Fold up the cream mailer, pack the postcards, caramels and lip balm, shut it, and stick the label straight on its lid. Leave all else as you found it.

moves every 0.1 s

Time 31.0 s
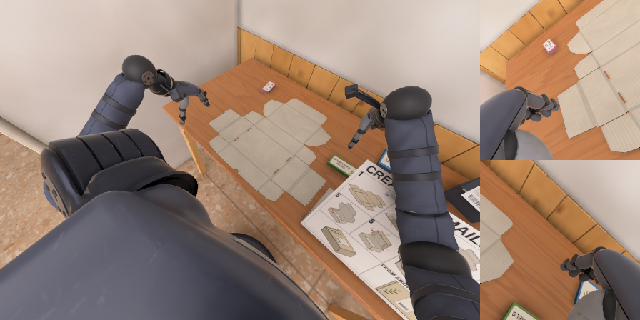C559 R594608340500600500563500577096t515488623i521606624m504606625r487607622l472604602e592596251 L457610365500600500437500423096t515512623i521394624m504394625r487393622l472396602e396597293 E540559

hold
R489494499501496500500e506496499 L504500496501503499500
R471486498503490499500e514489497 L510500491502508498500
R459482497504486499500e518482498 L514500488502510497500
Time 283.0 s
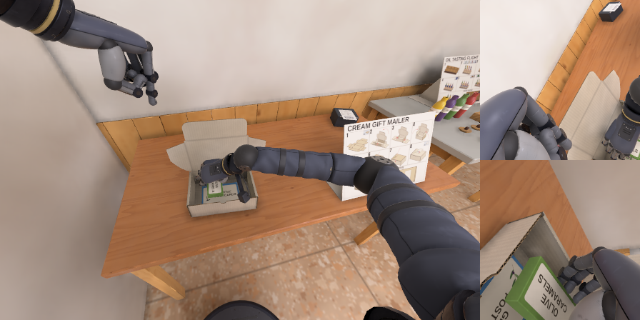C544 R475626350493588546401500485050t515513624i521577626m504578625r488571621l472573609e579578317 L457534326505599510457511410000t521456581i518452625m506457574r490460566l478461560e386541284 E492544

R499533499
R500526500
R501520500
R500514500
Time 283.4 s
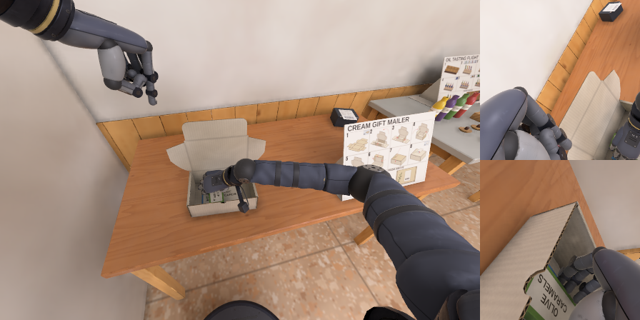C544 R474639350493589546401500484050t515513624i521577626m504578625r488571621l472573609e578583316 L457534326505599510457511410000t521456581i518452625m506457574r490460566l478461560e386541283 E492544

R500507499
hold
hold
R500500500t501509499i499495499m500496499
Rt501500500i500499500m500499500
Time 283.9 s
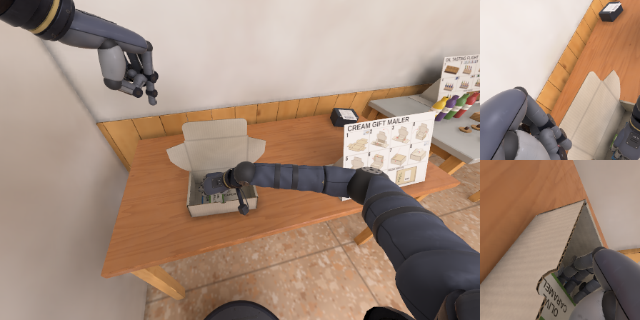C544 R474640350493588546401500484050t515512624i521578626m504578625r488571621l472573609e577585315 L457534326505599510457511410000t521456581i518452625m506457574r490460566l478461560e386541284 E492544

Rt500499500i500502500m500502500r500502500l500502500
R500500500t499498500i500503500m500503500r500503500l500503500
Rt499497500i500504500m500504500r500505500l500505500
Rt500493500i500508500m500508500r500512500l500512500
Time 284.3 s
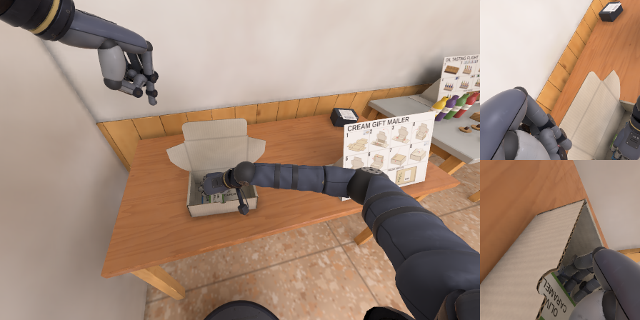C544 R474641350493588546401500484056t515510624i521581626m504581626r488574621l472576609e577585315 L457534326505599510457511410000t521456581i518452625m506457574r490460566l478461560e386541284 E492544

Rt500494500i500508500m500508500r500515500l501513500
Rt500497500m500505500
hold
hold
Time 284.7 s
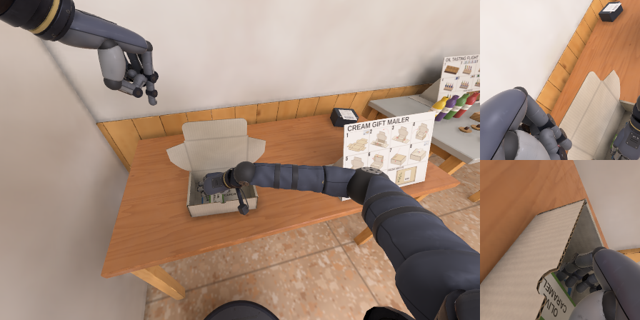C544 R474641350493588546401500484069t515504624i521588626m504588626r488588622l473589609e577585315 L457534326505599510457511410000t521456581i518452625m506457574r490460566l478461560e386541284 E492544

Rt500501500l499501500
R500499500
R500497500l499501500
R500494500l500501500
R500485500
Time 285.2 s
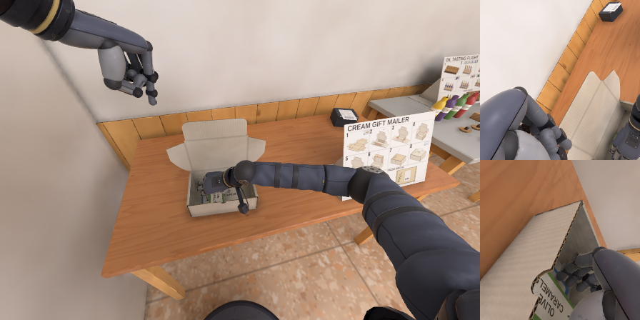C544 R474639350493588546401500484068t515505624i521588626m504588626r488589621l472590609e578584315 L457534326505599510457511410000t521456581i518452625m506457574r490460566l478461560e386541284 E492544

R500471500
R500462500
R500461499
R500470499
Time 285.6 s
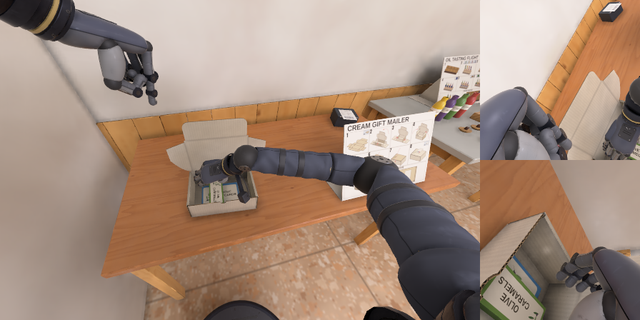C544 R474623350492588546401500484068t515505624i521588626m504588626r488589621l473590609e579577318 L457534326505599510457511410000t521456581i518452625m506457574r490460566l478461560e386541284 E492544

R500486500
hold
R500500500
hold
R511496497498503500500t500509500i500492500m500492500r500491500l500492500
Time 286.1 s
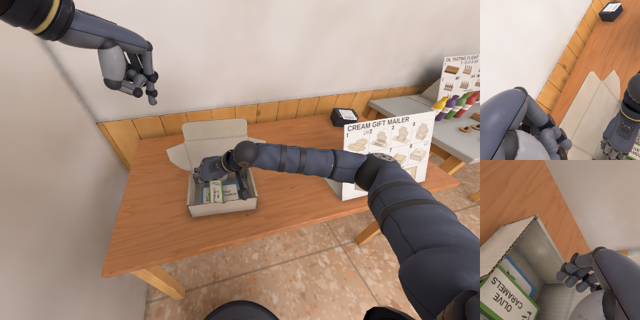C544 R474621350493588546401500484068t515505624i521588626m504588626r488589621l473590609e579575318 L457534326505599510457511410000t521456581i518452625m506457574r490460566l478461560e386541283 E492544

R530489492494507501500t500513500i500489500m500488500r500488500l500488500
R543484489491510503500t500512500i500489500m500488500r500488500l500489500e539489486
R548485489490511503500t500511500i500488500m500488500r500488500l500489500
R548487490490512504500t500509500i500487500m500487500r500488500l500488500
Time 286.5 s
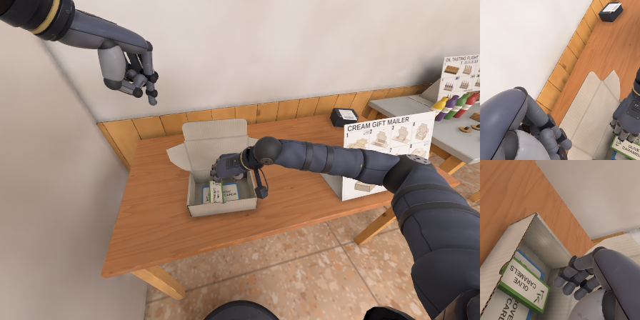C544 R491616346495593537400496498041t515519624i521575626m504574626r488575622l473577609e594572312 L457534326505599510457511410000t521456581i518452625m506457574r490460566l478461560e385541284 E492544

R548490492490513505500t500509500i500487500m500487500r500488500l500489500
R549493494491513505500t500510500i500494500m500494500r500495500l500495500
R551496496492513506500t500506500i500496499m500498499r500495500l500495500
R552498497493513506500t500503499i500495499m500497499
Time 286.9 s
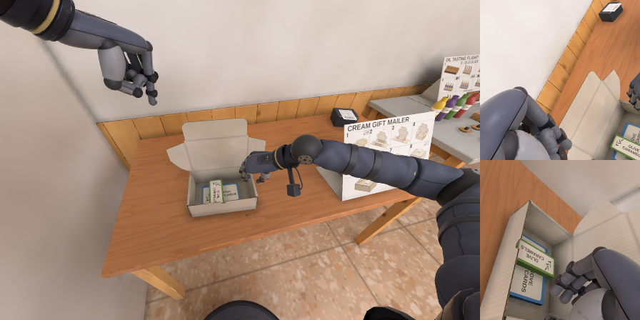C544 R513612343493597525403488519019t515530624i521564626m504563626r488564622l473566609e613569298 L457534326505599510457511410000t521456581i518452625m506457574r490460566l478461560e386541283 E492544

R552499497493513506500t500501500i500497500m500497500
R551498497493513507500t500503499i500499500m500499500
R551498497493514507500t501510498i500497499m500498499
R551498497493514506500t500501500i500499500m500499500
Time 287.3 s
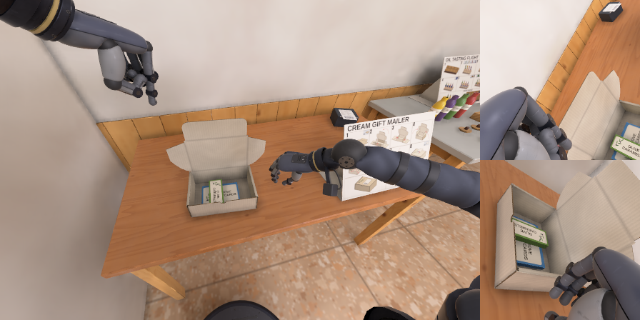C544 R535612341487598517410482540012t515534623i521560625m504561625r488562622l473563609e628563279 L457534326505599510457511410000t521456581i518452625m506457574r490460566l478461560e386541283 E492544

R551498497493513506500t500504499i500496499m500498499
R540498498495510505500t499496502i500502501m500501501
R519500499497505502500
R503500501499501500500
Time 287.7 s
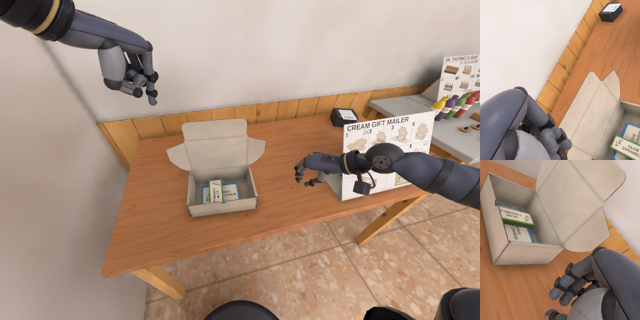C544 R551611340483598512419479554012t515533624i521560625m504560625r488562622l473563609e633558266 L457534326505599510457511410000t521456581i518452625m506457574r490460566l478461560e385541284 E492544

R498500501
hold
R500500499 B504500500
B515500500
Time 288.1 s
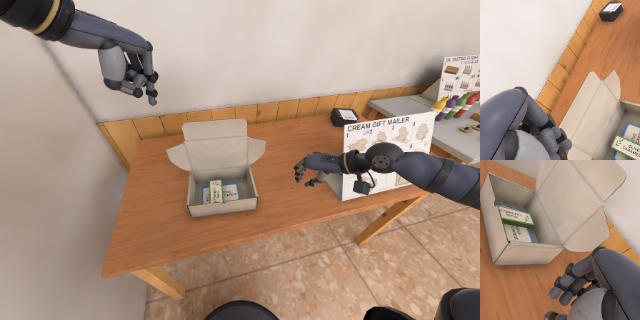C544 R551611340483598512418479554014t515532625i521561626m504561626r488562622l473563609e634558266 L457534326505599510457511410000t521456581i518452625m506457574r490460566l478461560e385541284 E492544

B530500500
B544500500
B552500500
B554500500
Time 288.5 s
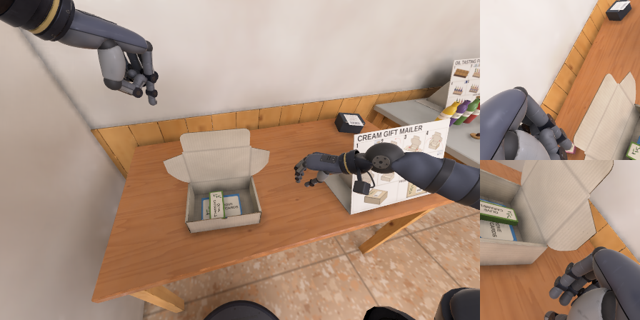C544 R551611340483598512418479554014t515532625i521561626m504561626r488562622l473563609e633558269 L457534326505599510457511410000t521456581i518452625m506457574r490460566l478461560e385541287 E492544

B550500500
B540500500
B526500500
B511500500
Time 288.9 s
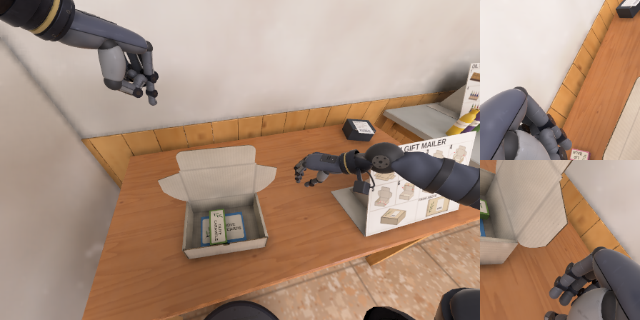C544 R551611340483598511418480554014t515532625i521561626m504561626r488562622l473563609e634558265 L457534326505599509457510410000t521456581i518452625m506457574r490460566l478461560e386541282 E492544

hold
hold
hold
hold
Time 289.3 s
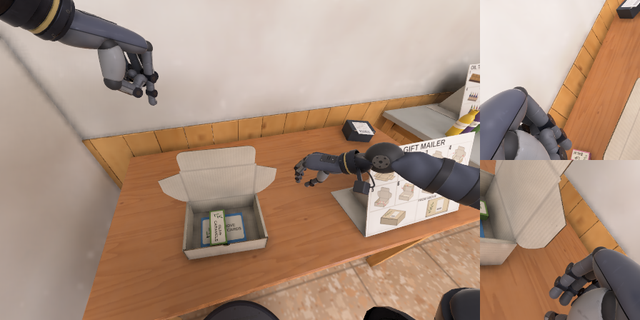C544 R551611341483598512418479554014t515532625i521561626m504561626r488562622l473563609e634558267 L457534326505599510457511411000t521456581i518452625m506457574r490460566l478461560e385541284 E492544

hold
hold
hold
hold
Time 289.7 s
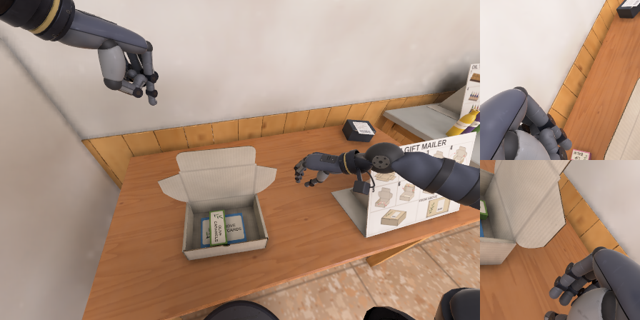C544 R551611340483598512418479554014t515532625i521561626m504561626r488562622l473563609e634558266 L457534326505599510457511410000t521456581i518452625m506457574r490460566l478461560e386541284 E492544

hold
hold
Lt500500508i499491503m500500504
Lt498508529i499472505m499499520r500501513l500502505
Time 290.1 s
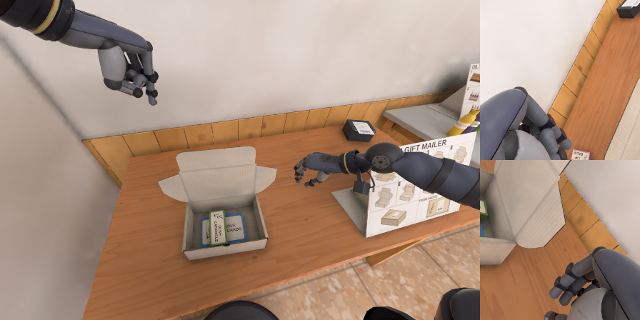C544 R551611340483598511418479554014t515532625i521561626m504561626r488562622l473563609e634558266 L457534326505599510457511410000t521456582i517451625m506457575r490460566l478461560e386541283 E492544

Lt496533542i501456503m498478542r499492537l500500526
Lt495551533i503457499m498445544r497456553l497475546
Lt497546515i502467496m499447529r498439541l493440538
Lt498528500i503481495m500463508r499448517l494438516
